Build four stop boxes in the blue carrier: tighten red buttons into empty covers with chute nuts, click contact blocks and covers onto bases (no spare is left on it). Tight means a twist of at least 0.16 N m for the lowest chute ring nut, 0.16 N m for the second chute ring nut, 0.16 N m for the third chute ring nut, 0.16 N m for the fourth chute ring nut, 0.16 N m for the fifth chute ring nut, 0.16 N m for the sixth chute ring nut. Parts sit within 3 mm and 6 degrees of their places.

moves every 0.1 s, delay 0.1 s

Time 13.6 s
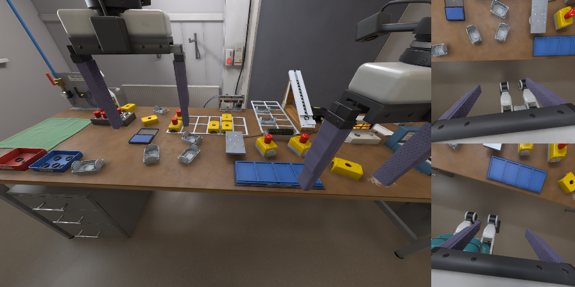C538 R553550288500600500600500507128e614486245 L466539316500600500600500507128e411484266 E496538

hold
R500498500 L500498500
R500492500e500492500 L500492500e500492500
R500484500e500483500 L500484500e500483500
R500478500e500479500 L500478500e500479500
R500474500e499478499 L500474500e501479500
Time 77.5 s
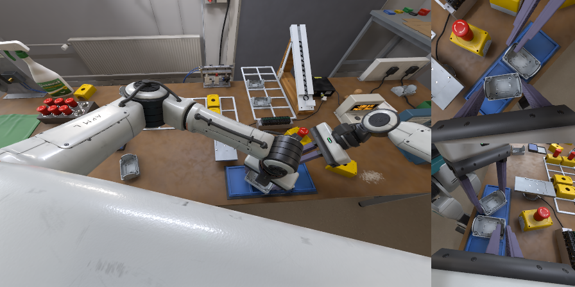C557 R562623308439579496493500600014e627550243 L539628295509598517589500454091e464557310 E513557

L499497501500462500500
L499497500500462500500e513506492
L499497499500462500500
L499497499500462500500
L498498499500463500500
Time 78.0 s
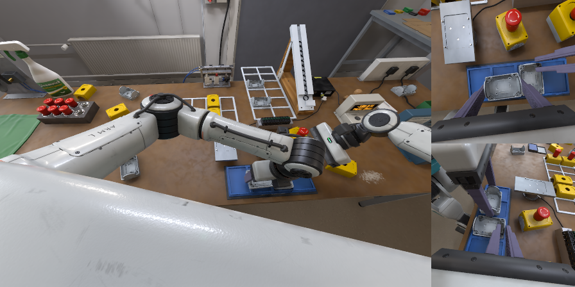C557 R562623308439579496493500600014e627550243 L538626295495598519597500526091e471562305 E513557

L499497499501463500500e508505493
L499497499501462500500
L499497498500462500500
L500497498500463499500
L500497499501465499500e505512490
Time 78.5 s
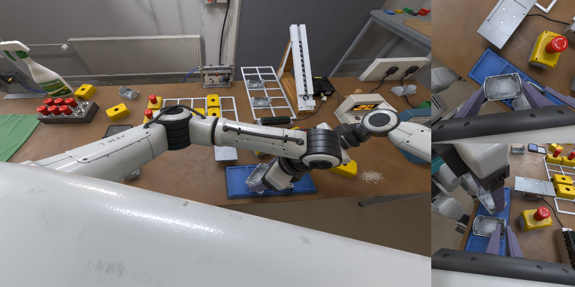C557 R562623308439579496493500600014e627550243 L538624294484598510554500584091e476566301 E513557

L500499499500478500500e503513490
L500500499500493500500
hold
hold
L500500500500500500500
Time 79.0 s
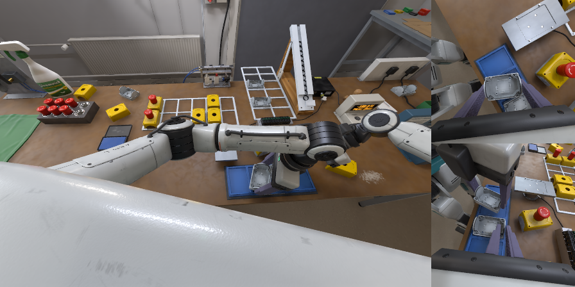C557 R562623308439579496493500600014e627550243 L538624294482598506530500595091e476569298 E513557

L500497500500501500500
L500483501498510500500e499485510
L501468501496520499500e498468519
L501461501495529498500e496455523
L501462501494535497500e493447523
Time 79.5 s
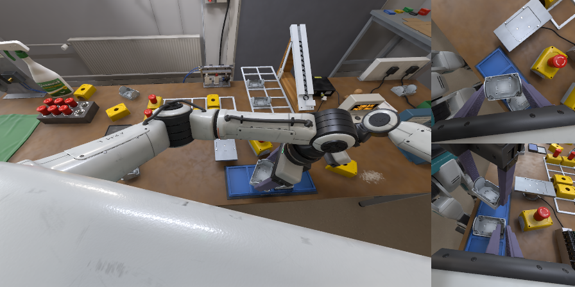C557 R562623308439579496493500600014e627550243 L538612294486599507555502583091e475557305 E513557

L501474501494537497500e491452518
L501486501494537497500e490472511
L501493502495537497500
L502496502497537497500
L502497501498537497500
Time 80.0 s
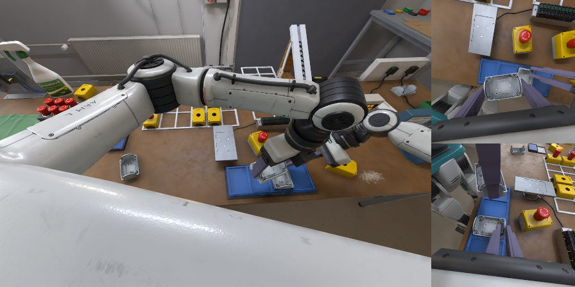C557 R562623308439579496493500600014e627550243 L539604295496600505597503525091e470543311 E513557

L502497502498537497500
L501497502499537496500
L501497502500537496500
L501496501501538496500e491495504
L502496501502538496500e491494504
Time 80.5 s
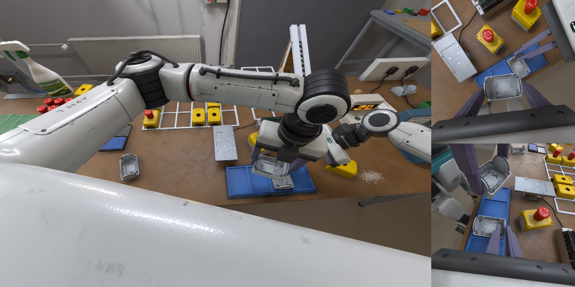C557 R562623308439579496493500600014e627550243 L540602296506600503589496455091e464542314 E513557

L502498501502537496500e489497504
L501501501503537496500
L501510502504537496500e489510502
L501522502504537496500e488517501
L501534501505534496500
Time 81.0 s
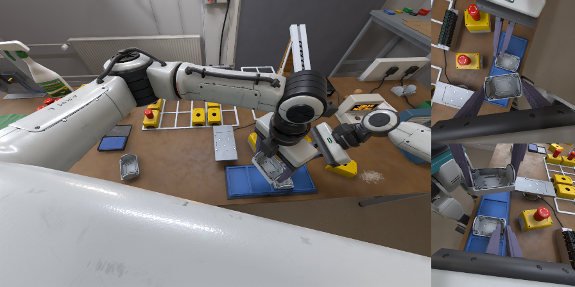C557 R562623308439579496493500600014e627550243 L540606296515599501536496407091e458545315 E513557

L501541501505528496500
L501537500503517498500
L500528500501507499500
L500515499
L499505500
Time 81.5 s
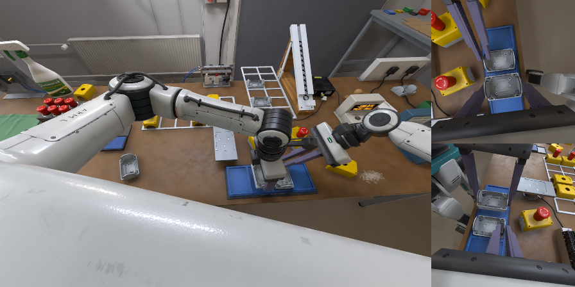C557 R562623308439579496493500600014e627550243 L541623296520598501508500400091e455553314 E513557

hold
L500499500500500500500
L500501500
L500509500500501500500
L499517500
L500518500
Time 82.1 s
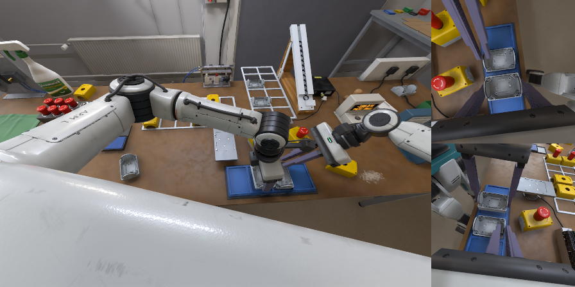C557 R562623308439579496493500600014e627550243 L540626297520598501507500400091e454555314 E513557

L500514500500500500511
L500508500
hold
hold
hold
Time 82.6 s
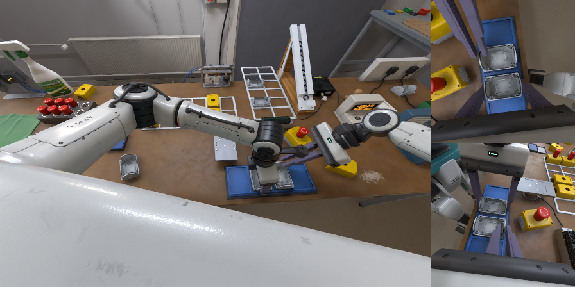C557 R562623309439579496493500600014e627550243 L540631297520598501507500400102e455557313 E513557

hold
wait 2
R500488500 L498486500
R500477500 L496471500
R500474500 L496467499
R500477500 L496472499e497483505
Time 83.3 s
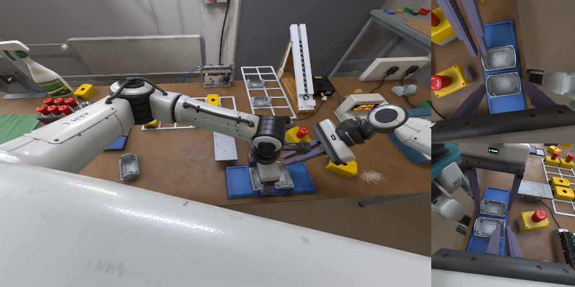C557 R562616308439579496493500600014e628547242 L539623297520598501507500400102e453553315 E513557

R500487500500500500500 L498483500
hold
hold
hold
L500500500 B500500505
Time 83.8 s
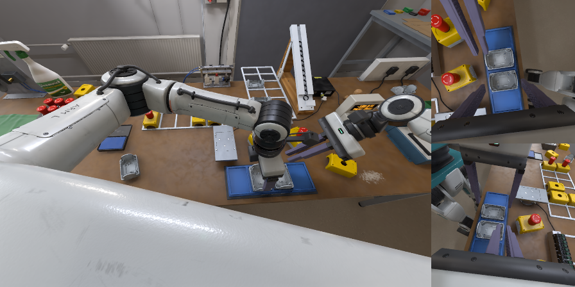C557 R562612309439579496494500600014e629546241 L538617296520598501507500400102e453550315 E513557

B500500517
B500500534
R499500501 L499500501 B500500550
B500500559
B500500562
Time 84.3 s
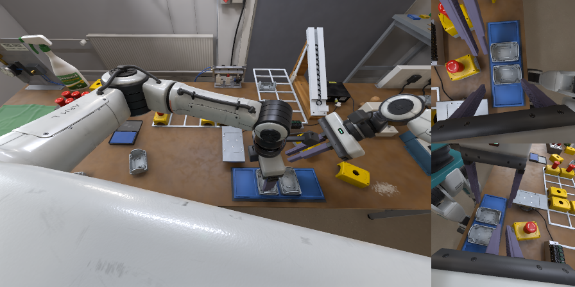C557 R561612309439579496493500600014e628546245 L538617297519598501507500400102e450550314 E513557

B500500559
R500500500 B500500550
B500500536
B500500519
R501500499
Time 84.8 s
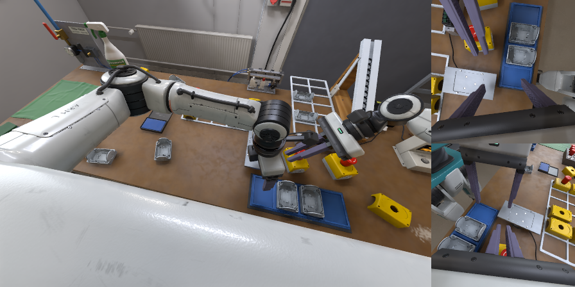C557 R561612309439579496493500600014e629546242 L538617297520598501507499400102e452550315 E513557

L501500499
hold
hold
R502499502499502499508 L498500502500500500508
R512495514497511495500 L487500510
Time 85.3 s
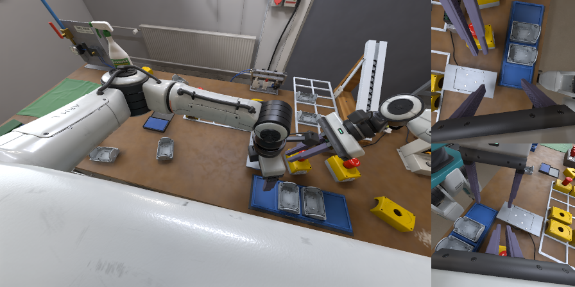C557 R562612309439579496494500600014e629546242 L538617296520598501507499400102e453550315 E513557

R523492527494522491500 L475499520
R529496535492529489500 L465499527
R534502538492533489500 L459500530500499500500
R537506539494534490500 L456500529
R538507538496535491500e496493512 L454500526
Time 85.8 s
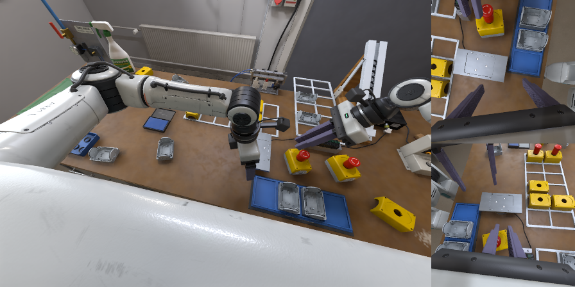C557 R576610325456589512542509590022e627543246 L521617309520598501508500400110e430549316 E513557

R539506538497536492500e496491511 L452500524
R540503537499537493500 L451500523500499501500
R541501537501537494500 L451500520e454491486
R542499536503536495500 L450500517
R542498535505536497500 L449499515500499500500
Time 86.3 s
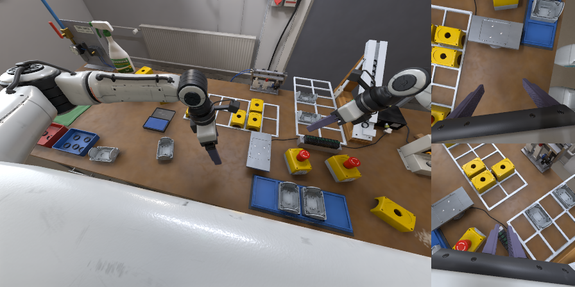C557 R599612346483594531591503541022e624540253 L494616321520598501509500400110e404546309 E513557

R542499534507536498500 L449499512
R541506533508535499500 L448500510500499501500
R537515530508531499500 L448500508
R525521524506520499500 L447500505
R513522517504509499500 L447500502499499500500
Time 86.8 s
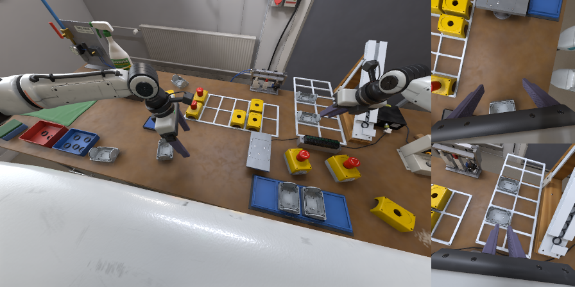C557 R620616364509589545598500480022e619543261 L465616327520598502510500401110e382542292 E513557

R505514508502503500500 L449501499
R501505502 L454503498500499501500
L471511498
R499501499500500499500 L489519499
L497515500
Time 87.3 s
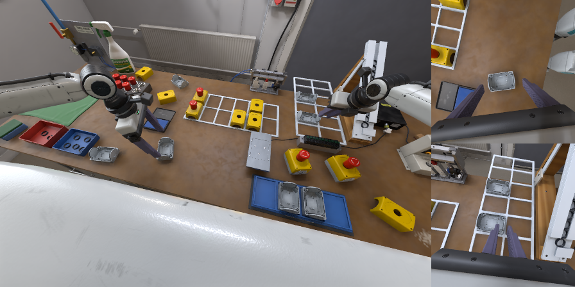C557 R622621368511588546597500475022e617545263 L443619327520598502511499401110e372540279 E513557

hold
hold
hold
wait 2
R501500500
R501499500
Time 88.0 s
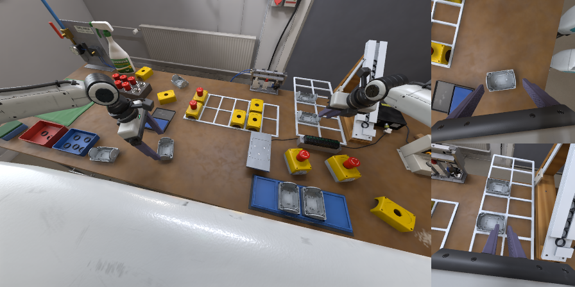C557 R622621367512588546597500475022e617545263 L442622326519598502511499401110e372540279 E513557

hold
hold
hold
R502506504500501500500 L502507503
R503512508 L504514506501501499500e505503507
R503518510 L505520505e505504507
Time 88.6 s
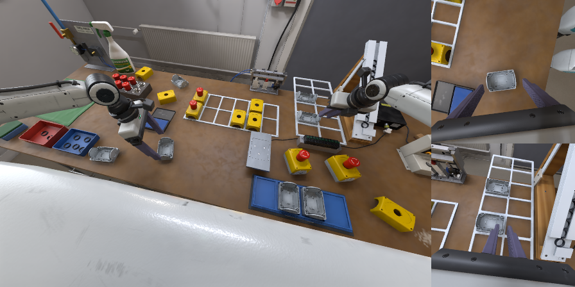C557 R623623369512588546597500474022e615547265 L443624327520598502511499401110e373541281 E513557

R503520511 L505520502e506504508
R502518509 L503517500e505505506
R501512507 L502512501500500500500
R501505504 L501506500
hold
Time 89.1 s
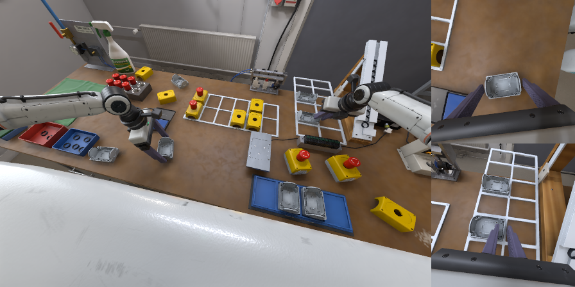C557 R624631373512588546597500475022e609551270 L445633328520598502511500401110e375543284 E513557

R500500500
R500500500500500500478 L500500500500500500471
hold
hold
hold
